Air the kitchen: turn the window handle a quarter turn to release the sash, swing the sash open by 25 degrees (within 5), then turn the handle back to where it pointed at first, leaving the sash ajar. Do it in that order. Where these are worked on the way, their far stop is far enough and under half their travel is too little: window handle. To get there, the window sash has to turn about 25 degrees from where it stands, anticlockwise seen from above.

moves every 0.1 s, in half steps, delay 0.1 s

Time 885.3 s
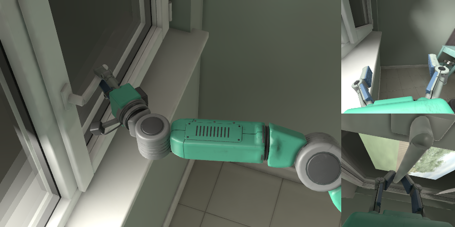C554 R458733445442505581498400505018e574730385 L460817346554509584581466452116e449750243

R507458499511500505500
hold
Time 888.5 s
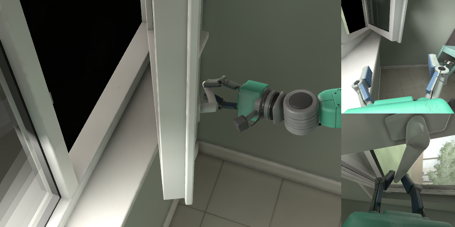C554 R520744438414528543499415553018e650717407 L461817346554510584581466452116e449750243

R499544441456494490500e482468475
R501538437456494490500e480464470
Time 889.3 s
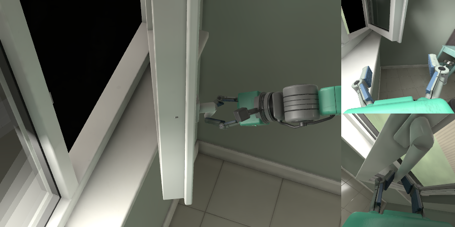C554 R520751428416551518495459591018e650715406 L460817347554510584581466452116e449750242

R504502425459494495500
R505496424459492495500
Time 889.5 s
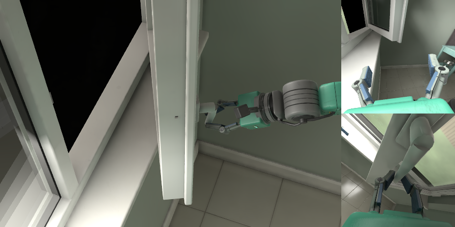C554 R521752426417554512495470595018e650717408 L460817347554510584581466452116e449750242

R505492424458492497500
R504486425460492498500
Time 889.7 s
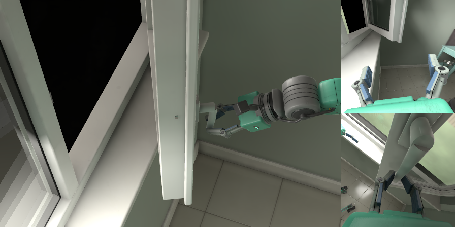C554 R521753423418557504494484599018e651720410 L460817347554510584581466452116e449750242

R503482432466494498500
R504482441480494500500
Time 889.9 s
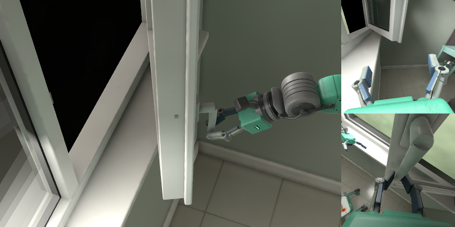C554 R521753421418557497494497600018e650723412 L460817347554510584581466452116e449750242

hold
R504482445497492501500
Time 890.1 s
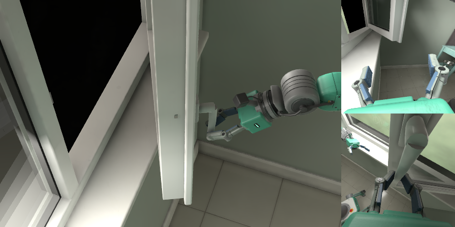C554 R521753421418557496494499600018e650723412 L460817347554510584581466452116e449750242

hold
hold
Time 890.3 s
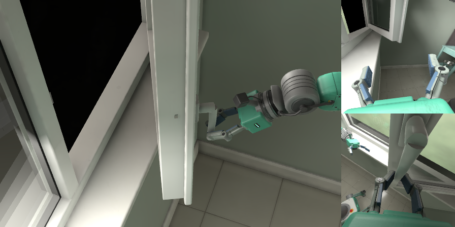C554 R521753421418557495494499600018e650723412 L460817347554510584581466452116e449750241

R498496469498492499540
R497500488498492499540
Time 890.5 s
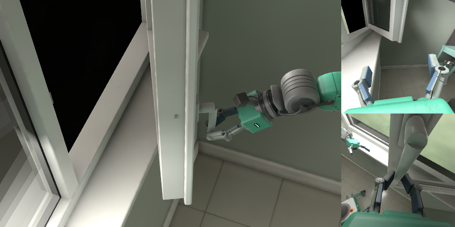C554 R521753421418557494492499600018e650724413 L461816346554510584581466452116e449750241

R499500493498496499540
R501500492497496501540
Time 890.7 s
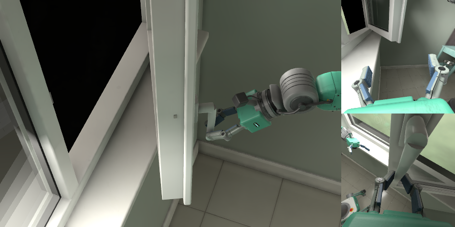C554 R520752420418557494492499600023e649725414 L460816345554509584581466452116e449750241

R506502496498498499540
R517502505498498499540
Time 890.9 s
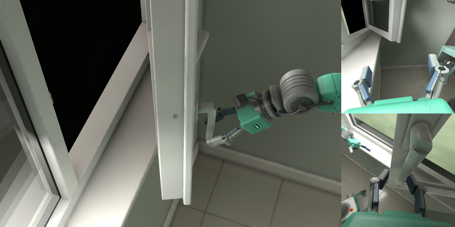C554 R521752419418557493491499600063e650726414 L460816344554509584581466452116e449750242

R535492509498498499540
R555486509498500499540
